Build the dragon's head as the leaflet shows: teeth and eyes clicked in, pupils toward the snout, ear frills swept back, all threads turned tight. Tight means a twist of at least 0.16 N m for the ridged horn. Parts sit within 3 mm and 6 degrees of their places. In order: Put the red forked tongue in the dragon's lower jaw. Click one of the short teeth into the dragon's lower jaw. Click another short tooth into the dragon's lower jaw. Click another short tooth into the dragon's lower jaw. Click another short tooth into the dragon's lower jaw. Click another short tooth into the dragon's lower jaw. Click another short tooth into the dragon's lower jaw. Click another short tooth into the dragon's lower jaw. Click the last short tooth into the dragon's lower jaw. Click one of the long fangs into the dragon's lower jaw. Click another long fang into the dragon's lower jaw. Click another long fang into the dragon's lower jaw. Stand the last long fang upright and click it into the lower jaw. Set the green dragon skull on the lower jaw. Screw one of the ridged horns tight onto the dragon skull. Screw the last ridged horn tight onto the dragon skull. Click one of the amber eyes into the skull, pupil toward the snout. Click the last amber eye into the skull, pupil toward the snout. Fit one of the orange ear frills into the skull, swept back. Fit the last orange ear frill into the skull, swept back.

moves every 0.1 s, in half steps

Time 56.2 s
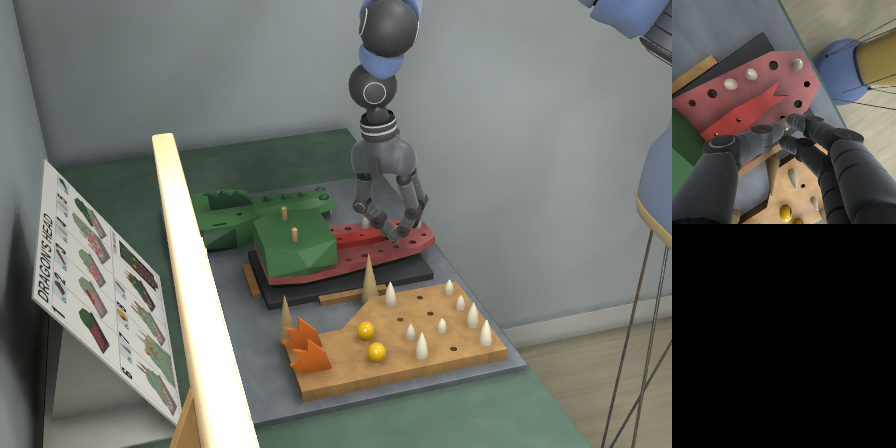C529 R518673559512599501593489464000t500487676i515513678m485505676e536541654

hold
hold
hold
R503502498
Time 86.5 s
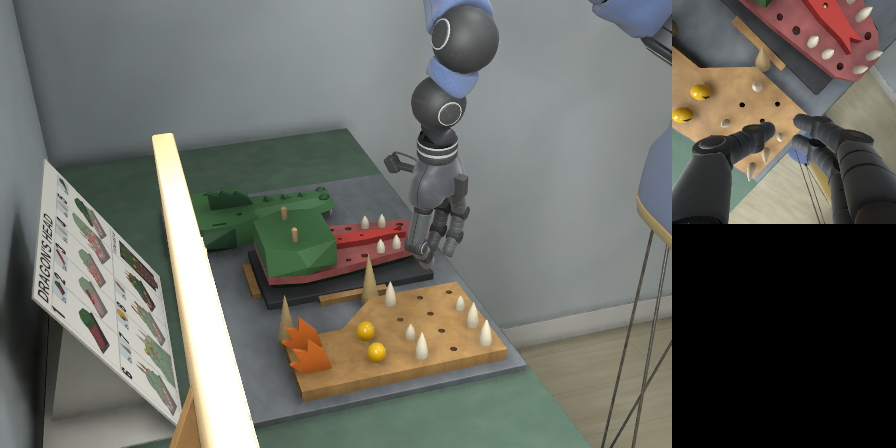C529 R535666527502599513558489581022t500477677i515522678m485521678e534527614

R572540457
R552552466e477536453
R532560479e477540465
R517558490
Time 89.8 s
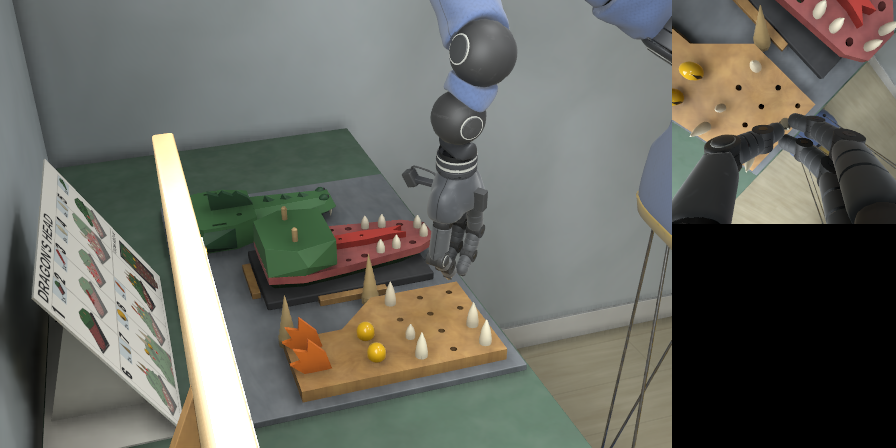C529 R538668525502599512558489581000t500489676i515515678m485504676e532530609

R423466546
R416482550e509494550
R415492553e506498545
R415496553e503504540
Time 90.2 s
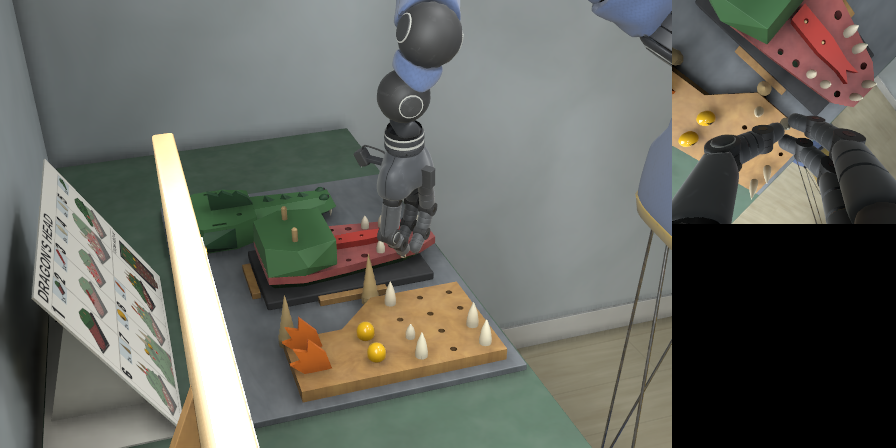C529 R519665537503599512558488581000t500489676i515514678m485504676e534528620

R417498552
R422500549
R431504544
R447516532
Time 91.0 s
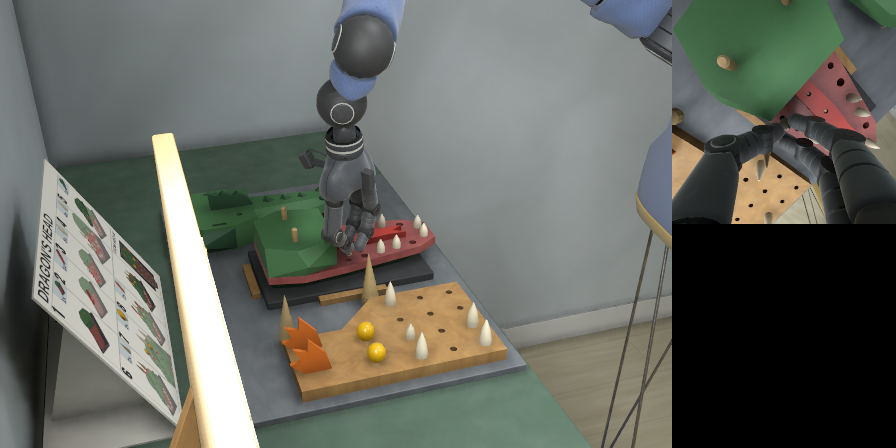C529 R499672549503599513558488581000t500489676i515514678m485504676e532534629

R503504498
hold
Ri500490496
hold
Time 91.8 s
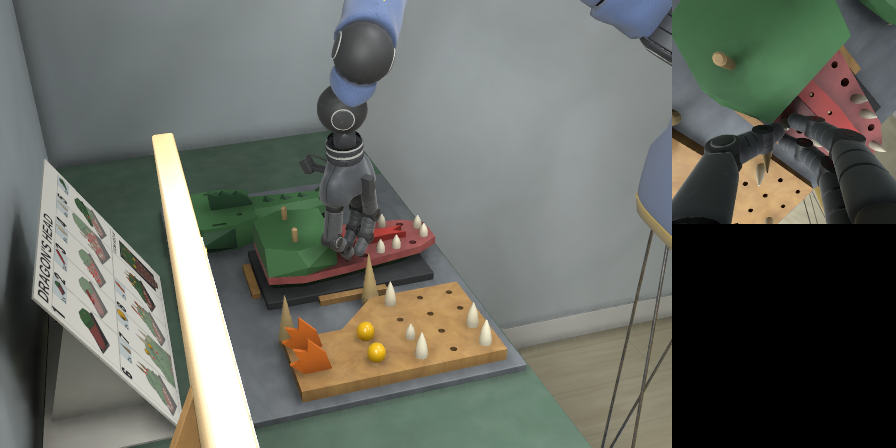C529 R499675549502599513558488581000t500489676i515514678m485503676e531535628

R503504498
R503502498
R502500499
hold
hold
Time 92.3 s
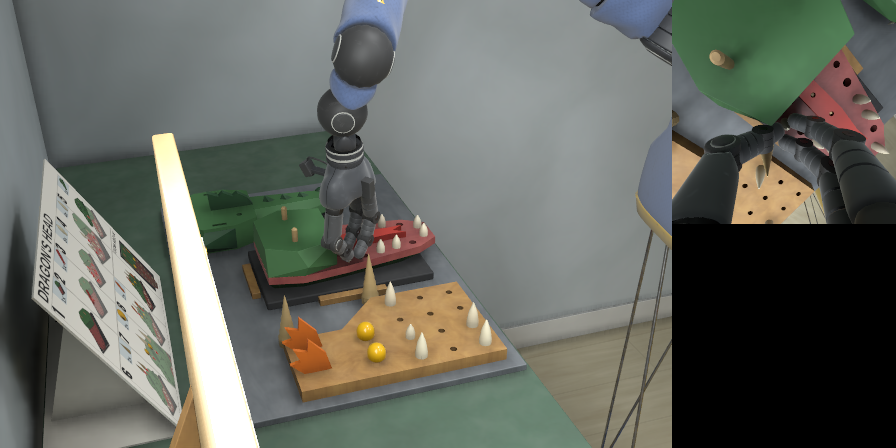C529 R499676549502599512558488581000t500489676i515514678m485503676e531536627

R503498498
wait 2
R502500499
R502504499
R503506498
R503508498
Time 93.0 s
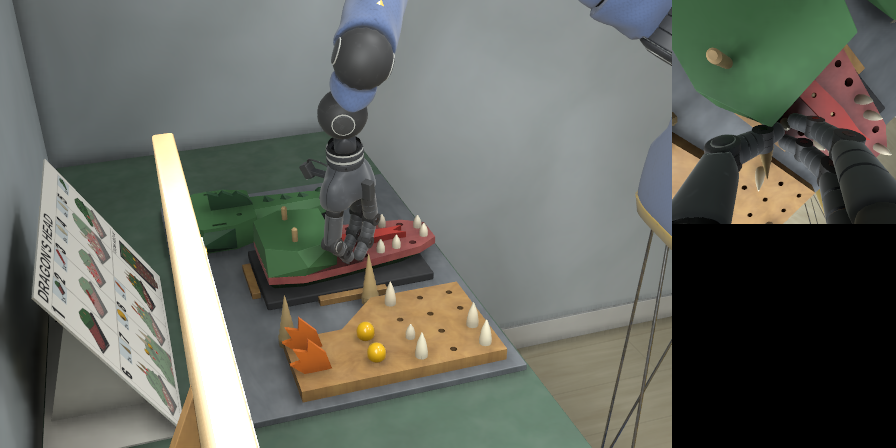C529 R499677549502599512558488581000t500489676i515514678m485503676e531536627

R502508499
R502510499
R502512499
R503514501
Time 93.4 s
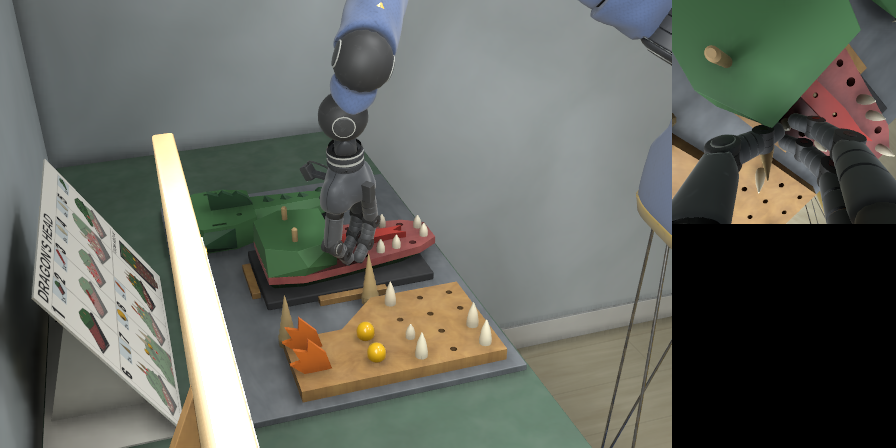C529 R499677549502599513558489581000t500490675i515515677m485504676e530537627

R504516500t500505498i500491497
Rt500507498i500492498
hold
R502498499500500500500
R503498501
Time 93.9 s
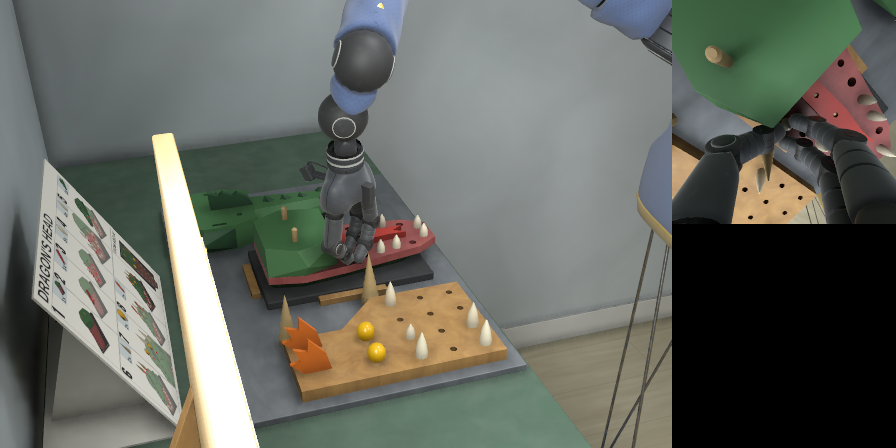C529 R499677549502599512558489581000t500490675i515515678m485504676e530537627

hold
hold
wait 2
R504486500t500504498i500495499m500499500
R504470500t500501500i500499500m500499500
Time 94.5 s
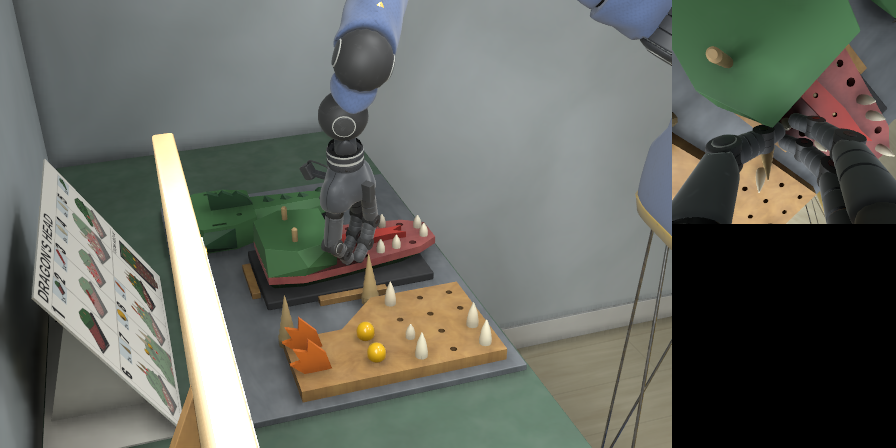C529 R499677549502599512558489581000t500490676i515515678m485504676e531537628

R508452490500494500500t500499500i500502500m500501500
R516446476500484500500t500494500i500507500m500507500
R527454456502472499500t500488500i500511500m500514501
R536470439502460499500t500489501i500507500m500515502e508470446
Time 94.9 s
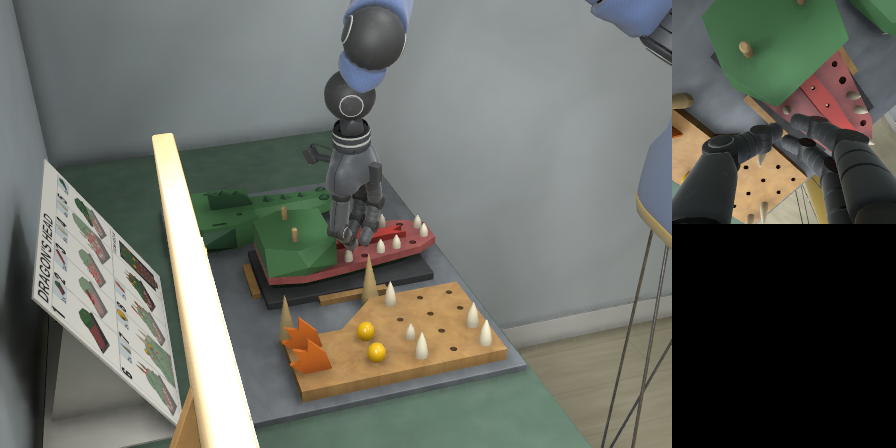C529 R502667545500599512548489587007t500485676i515519678m485510676e534530625

R539484430500452500500t500492501i500502501m500511502e505476439
R541494429500446500500i500499500m500506501e503482440
R541498431500444500500i500499500e504488441
R540498434500444500500e505488446
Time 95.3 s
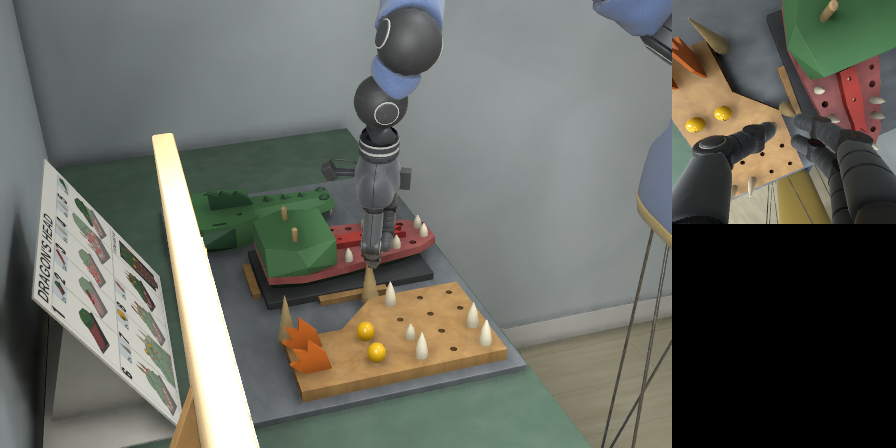C529 R510665530496599513512488599021t500477677i515522678m485521678e535525612

R540500434499444498500m500501500e506490448
R540502434499444498500
R541512431500446500500
R539522432500448500500
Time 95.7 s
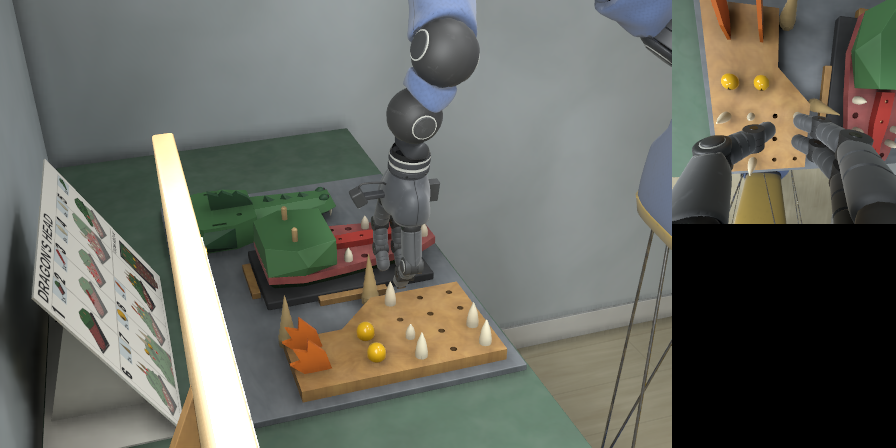C529 R518667516491599510472488595022t500477677i515522678m485521678e537522599

R535538442499454498500
R529550455497462499500
R519556473498478501500e482532466
R511554487498492501500e482534474
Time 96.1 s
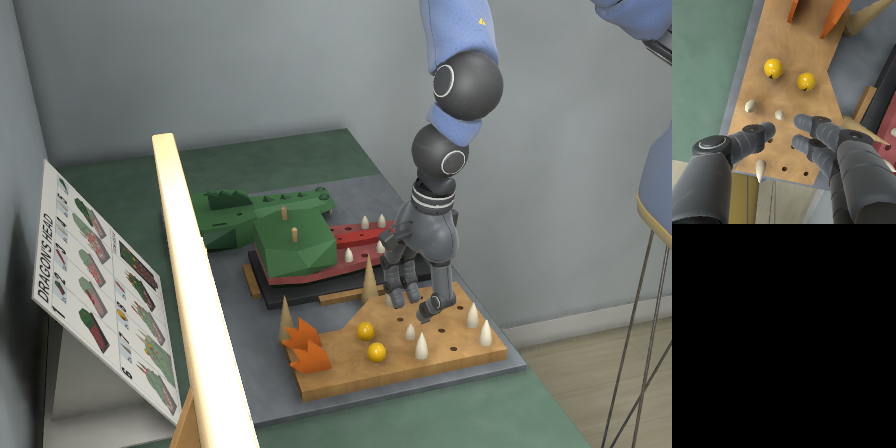C529 R523677506489599507447488584022t500477677i515522678m485521678e535527588

R506544494
R502532496
R502516499
hold
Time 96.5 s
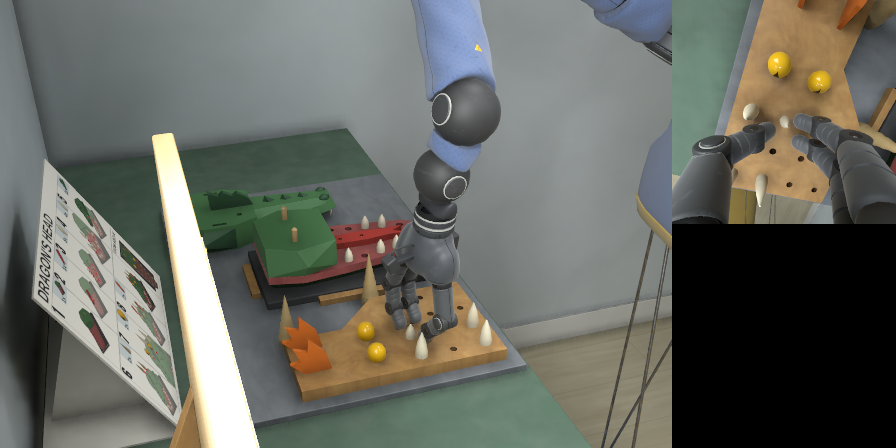C529 R524684505489599507447489584021t500478676i515522678m485521678e532532586

hold
Rt500499500
Rt500504500i500496500m500496500
R501500497i500495500m500495500
Rt500504500
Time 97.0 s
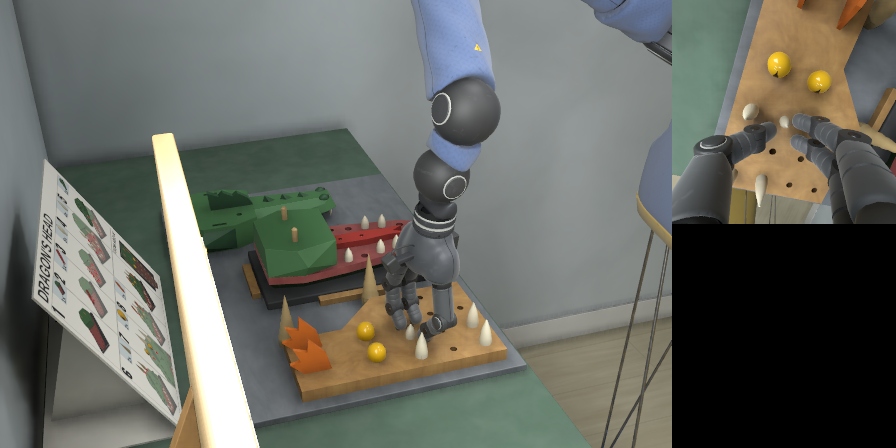C529 R524684505489599506447489584016t500480676i515519678m485519678e532532586

R501502497t500504500i500495500m500495500
Rt500504500i500495500m500495500
Rt500504500i500495500m500495500
R502502499t500504501i500495500m500495500
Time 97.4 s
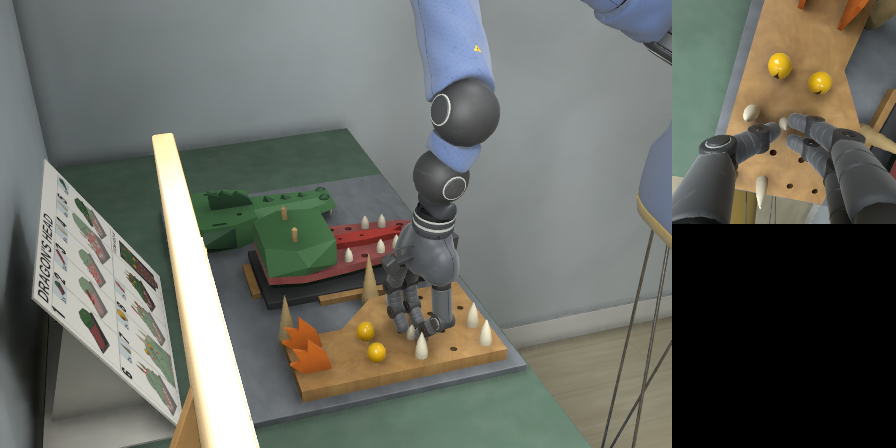C529 R524684505489599506447489584007t500485676i515514678m485513678e532532586

Rt500504501i500500499m500495500
Rt500498500i500500499m500495500
Rt500502499i500496499m500499499
Rt500505497i500492498m500498498
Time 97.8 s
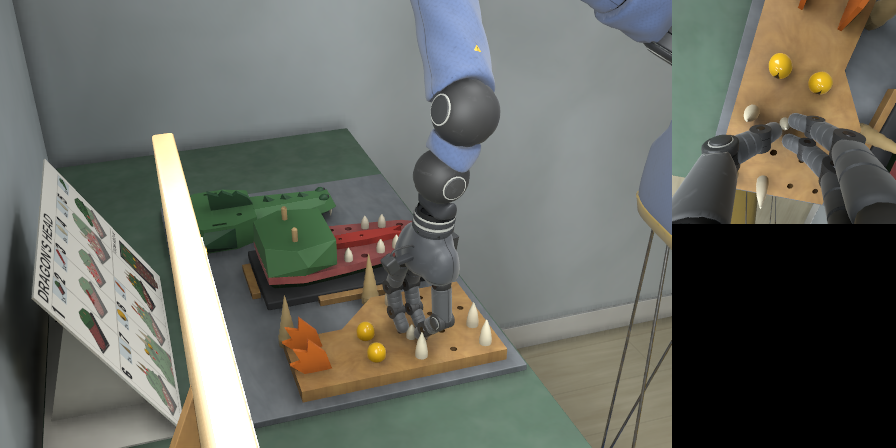C529 R524684505489599506447489584003t500486676i515514678m485508678e532532586

Rt500509497i500490497m500496497
hold
Rt500508497
Ri500490496
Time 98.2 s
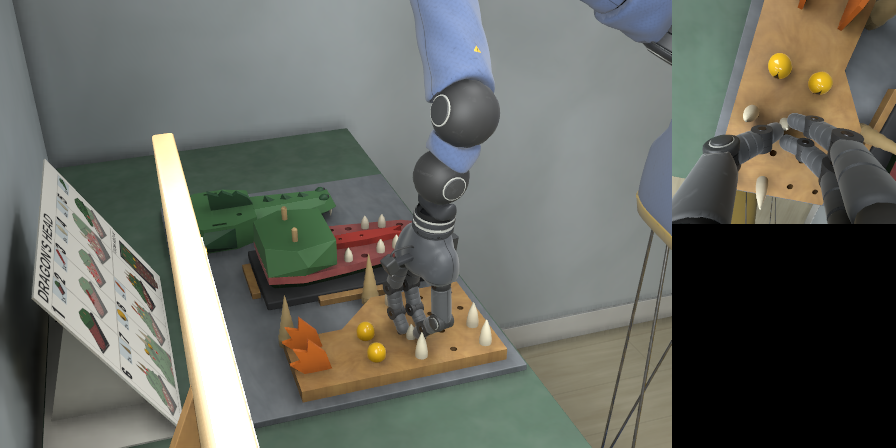C529 R524685505489599506447489584000t500488676i515513678m485505675e532532586

R502498499m500499500
R502492499
R502484499
R502474499
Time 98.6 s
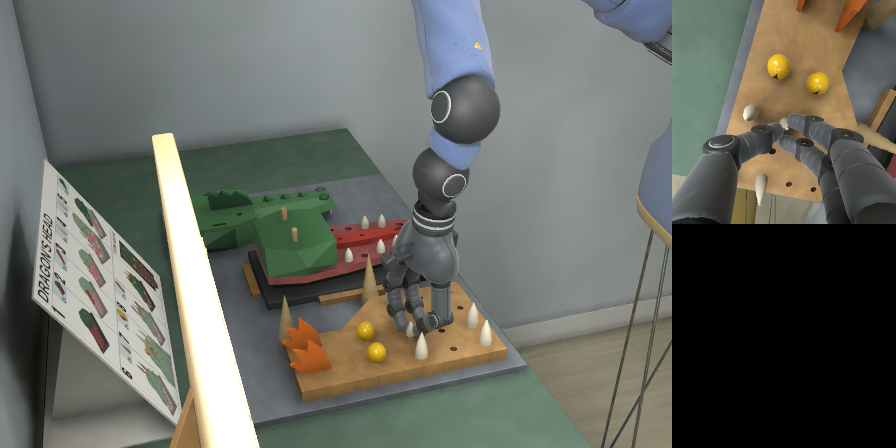C529 R523683505489599507447489584000t500488676i515513678m485504675e533531586

R501456502
R500440507
R493428523e524454539
R484426543
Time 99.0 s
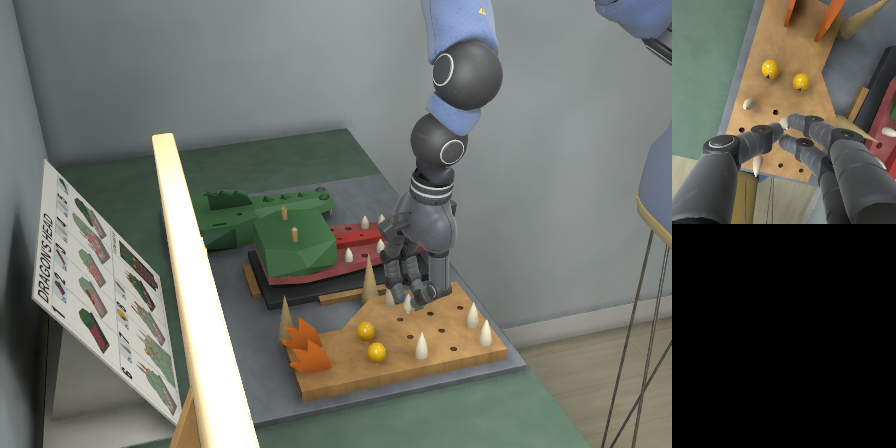C529 R522670509489599506447488584000t500488676i515513678m485504675e536524592

R474436565
R467454585
R462472595e512486591
R459484599e513492588
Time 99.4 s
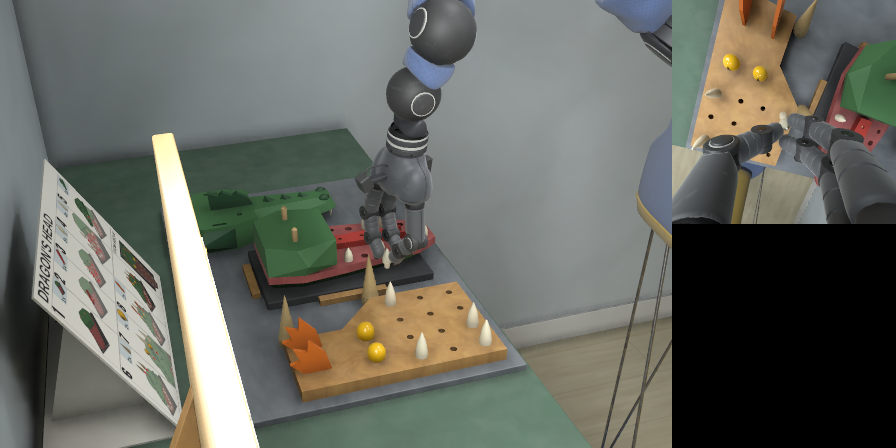C529 R514662527489599506447489584000t500488676i515513678m485504675e541517611

R459492599e511498584
R461496598e499522599
R459496599e492540607
R458498602e492554615
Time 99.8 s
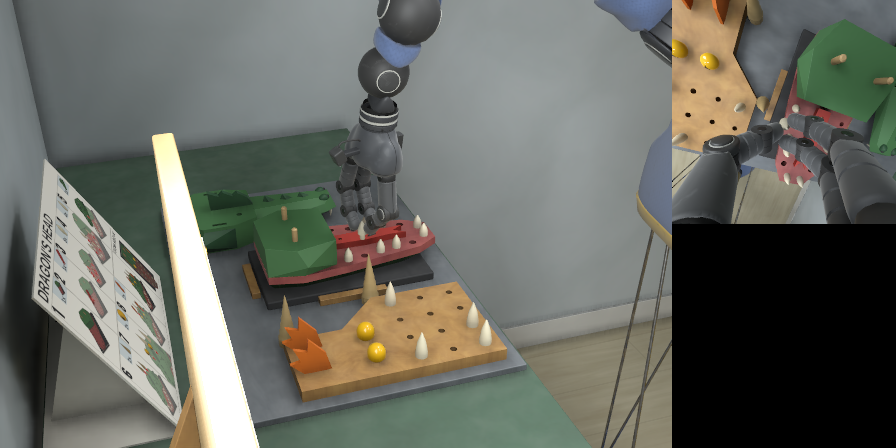C529 R505661549489599506447489584000t500488676i515513678m485504675e542520632

R460498601e496554610
R462500600
R463506594e506546587
R466516583e500560582
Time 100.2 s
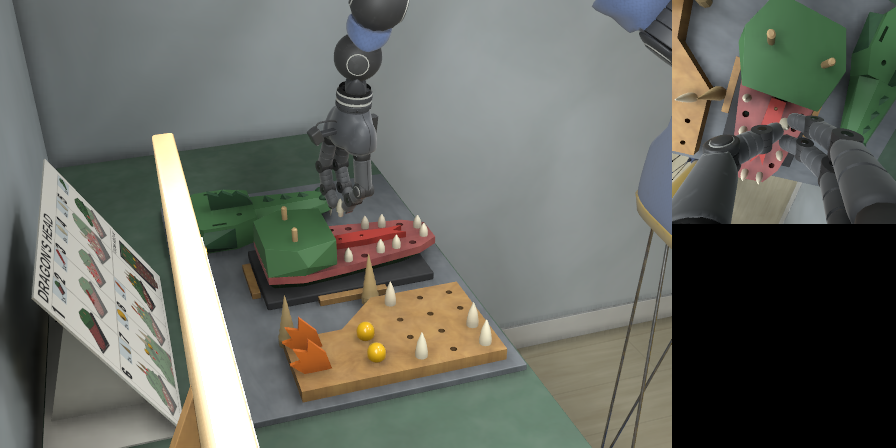C529 R497662570489599506447489584000t500488676i515513678m485504675e543530654

R476532561
R484546540
R493544516
R499532503
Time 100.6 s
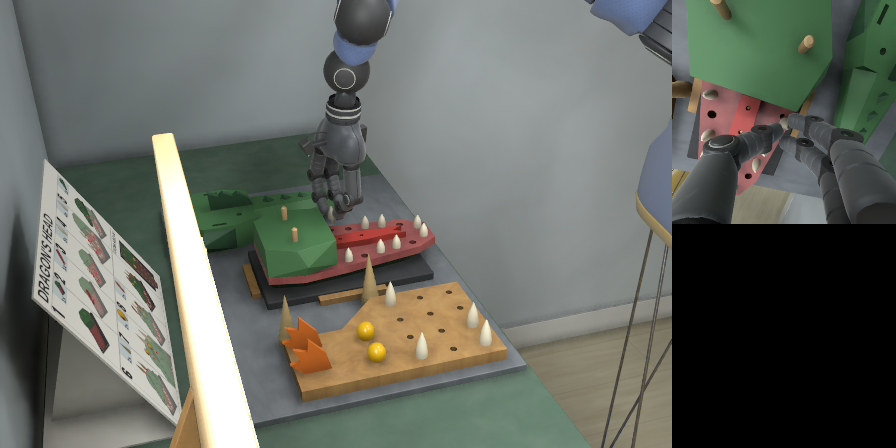C529 R493672578489599507447489584000t500488676i515513678m485504675e541539662

R503516498
hold
hold
hold
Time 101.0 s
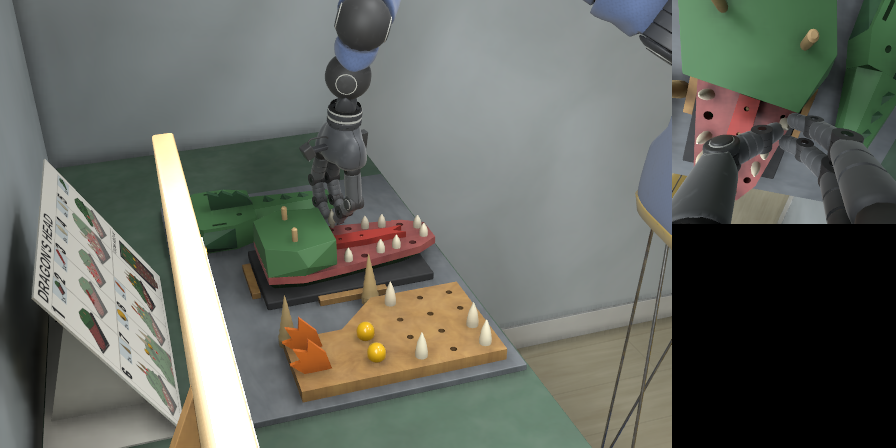C529 R493673578489599507447488584000t500488676i515513678m485504675e540540662

R501500497
R501504497
R501506497
R502506499
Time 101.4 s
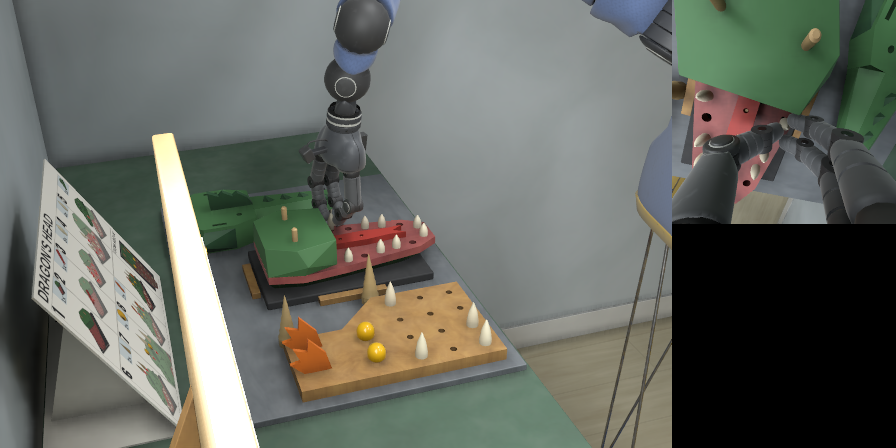C529 R493674578489599507447488584000t500488676i515513678m485504675e540541662

R502506499
R503504498
R503502498
hold
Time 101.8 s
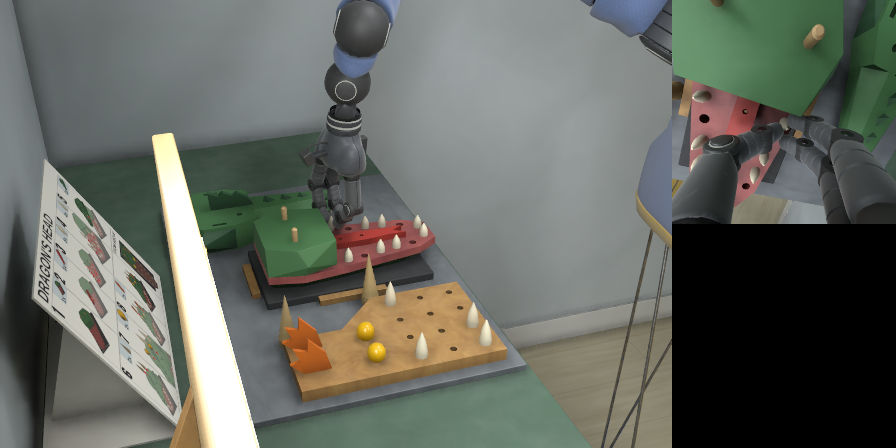C529 R493676578489599507447488584000t500488676i515513678m485504675e539542662

hold
hold
R502498499
R502502499
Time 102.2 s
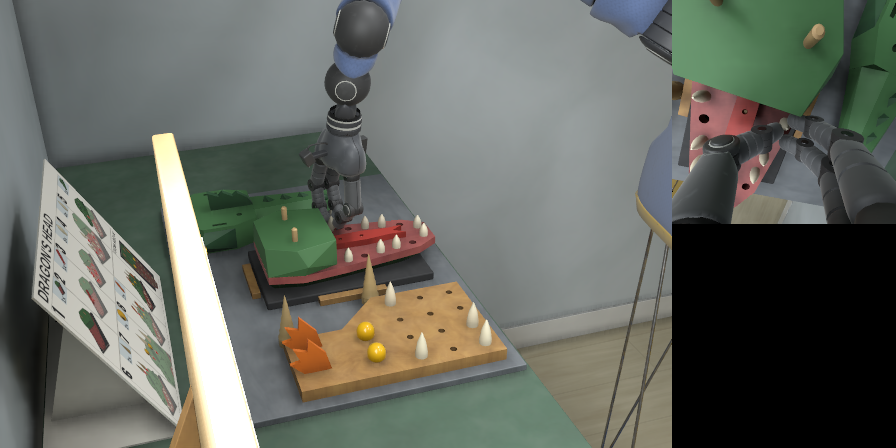C529 R493676578489599507447488584000t500488676i515513678m485504675e539542662

R502506499
R502508499
R503508498
R503508498
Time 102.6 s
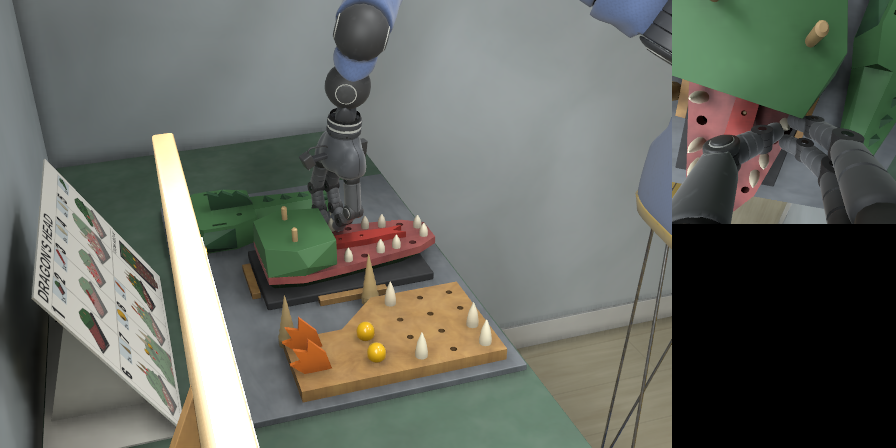C529 R493677578489599507447488584000t500489675i515514678m485504675e539543662

R502512499
R502514499t500505498
R503514501
Rt500506498
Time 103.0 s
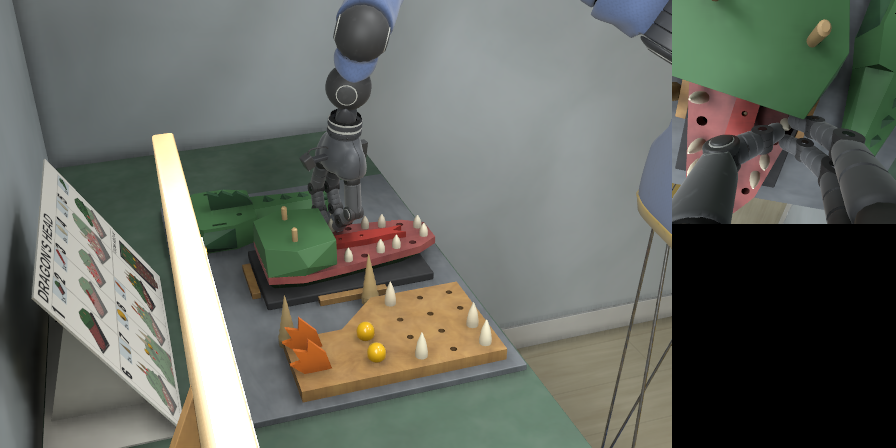C529 R493678578489599506447488584000t500489674i515514678m485504675e538543662

hold
hold
R503496501t500503499i500495499
R503476498t500499500i500499500e506486499
R507452489502504499500t500499499i500502500m500502500e510474494
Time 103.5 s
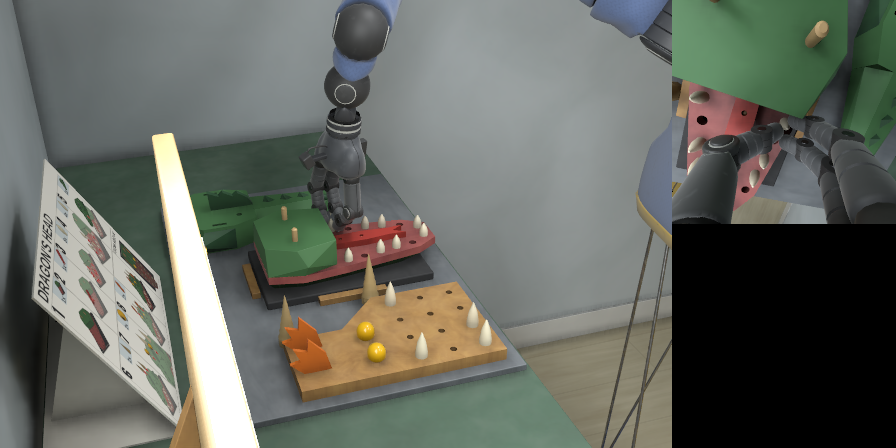C529 R493676578489599507447489584000t500488675i515514678m485504675e539542662

R517430474500508500500t500498499i500503499m500503500e513464487
R527438449500514500500t500491501i500509500m500513501e503466466
R535454426500522500500t500491502i500507500m500514502
R542476410502530499500t500492502m500512502
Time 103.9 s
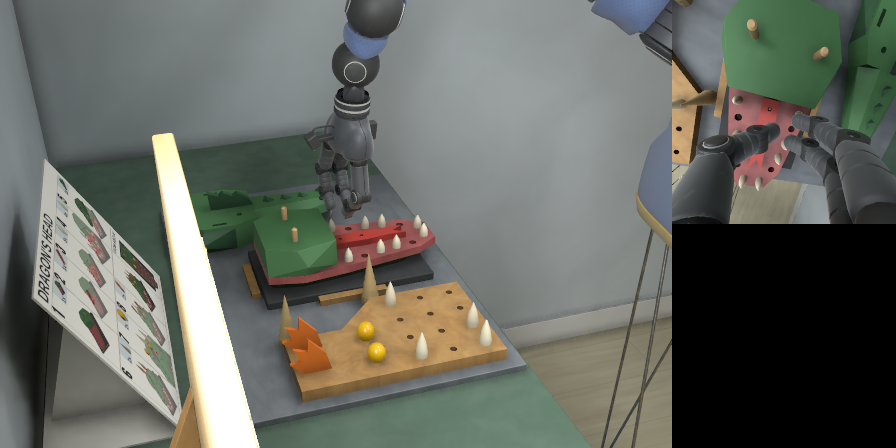C529 R498664568490599507456489589013t500482675i515520678m485514676e540535655

R545488401502536499500i500501500m500507502
R549496396500538500500m500504501e469498409
R550500397500540500500t500499500e471502408
R550506400500538500500t500499500e471510408
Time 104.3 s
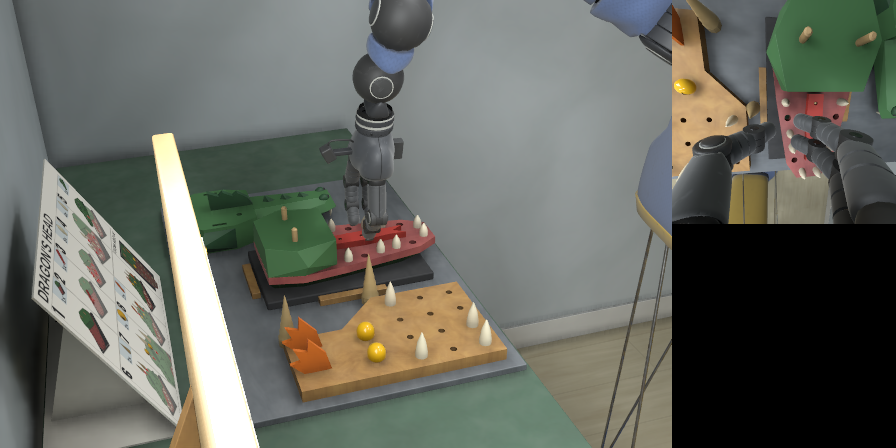C529 R508663547492599511482488598021t500478676i515522678m485521678e534533635

R547514404500534500500e470520411
R538530416500528500500e471530420
R531546435500522500500e472538438
R522560459497514499500e474546460
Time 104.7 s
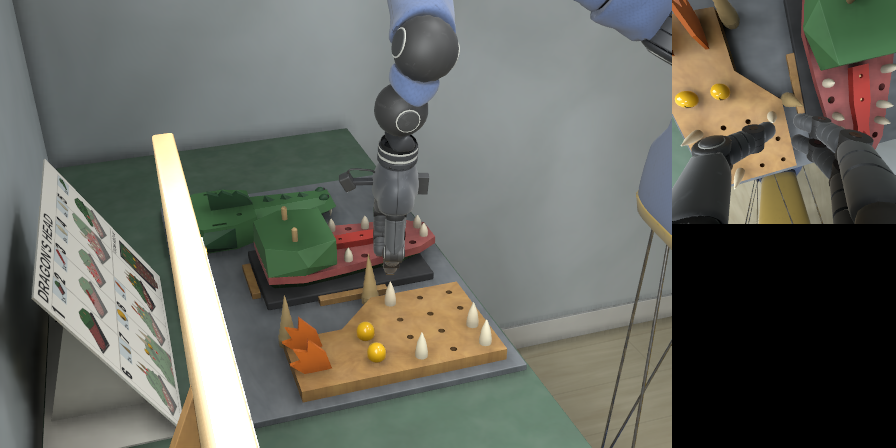C529 R516670530495599513503487599022t500477676i515522678m485521678e528538617

R513560478e476546479
R507550491
R503536498
R502518499
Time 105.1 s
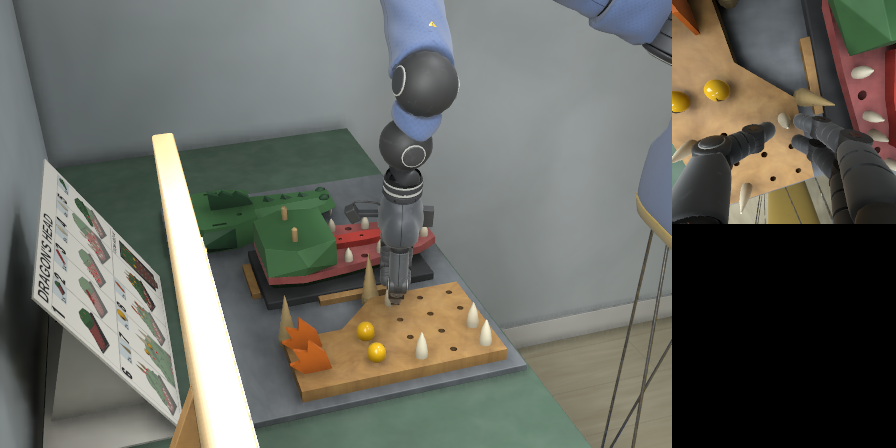C529 R517681527495599512506489599022t500477676i515522678m485521678e524545613

hold
hold
hold
R502500499t500504500i500495500m500495500
R502502499
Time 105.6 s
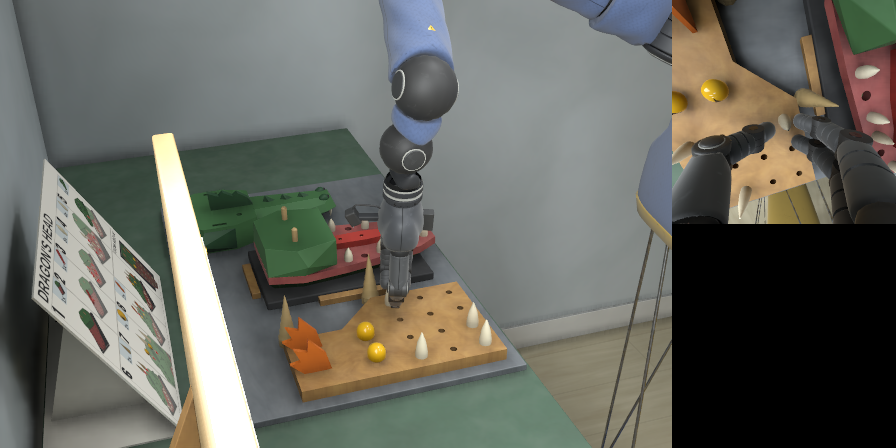C529 R517682527495599511506489599020t500478676i515521678m485521678e524546613

Rt500504500i500495500
Rt500504500i500495500m500495500
Rt500504500i500495500m500495500
Rt500504500i500495500m500495500
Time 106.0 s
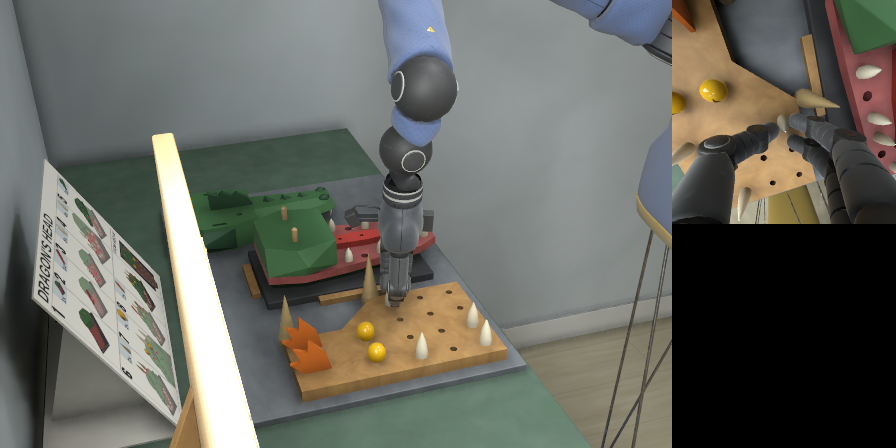C529 R517682527495599511506489599009t500483676i515515678m485514678e524546613

Rt500502500i500499500m500495500
Rt500499500i500500499m500495500
Ri500500499m500495500
Rt500503499i500496499m500499499
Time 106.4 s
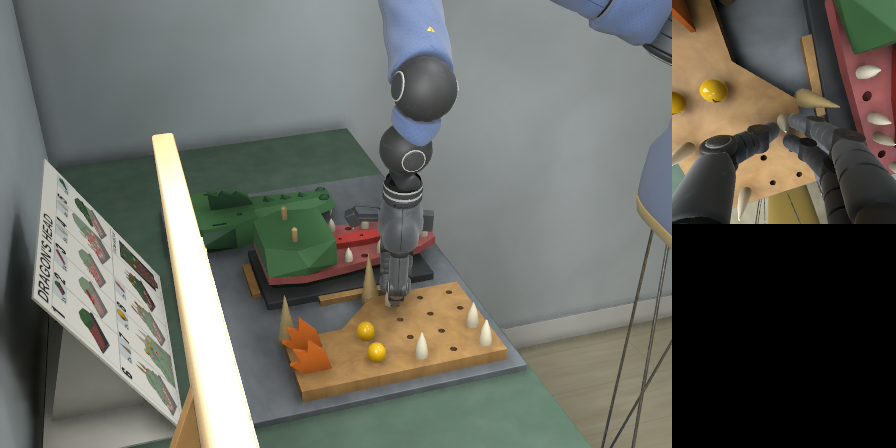C529 R517682527495599511506489599007t500483677i515515678m485509678e524546613

Rt500508497i500493498m500498498
Rt500511496i500491497m500496497
R502494499i500491497
R502490499t500508497i500490497
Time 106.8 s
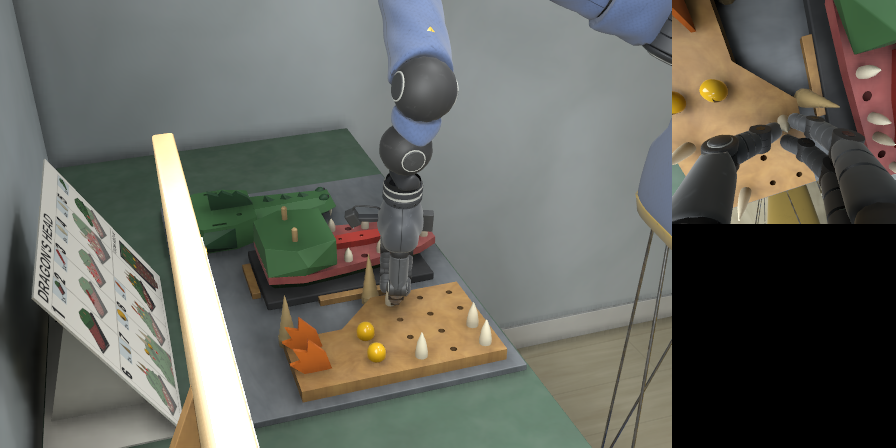C529 R517682527495599511506489599001t500486676i515514678m485505675e524546613

R502482499i500490496
R503476498i500489496
R503458501
R504442507
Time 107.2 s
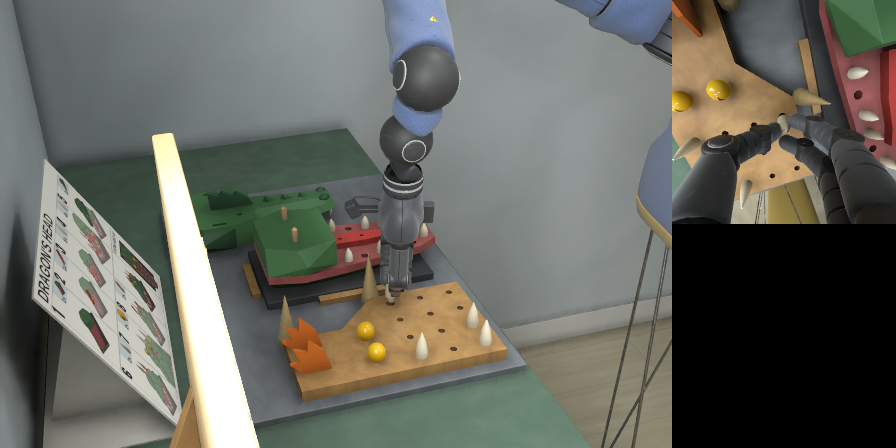C529 R517677528495599511506489599000t500487676i515515679m485504675e525543615

R507434526503496501500
R511438549502492499500e528458555
R514450573500486500500e532464581
R515464591500482500500e531476595
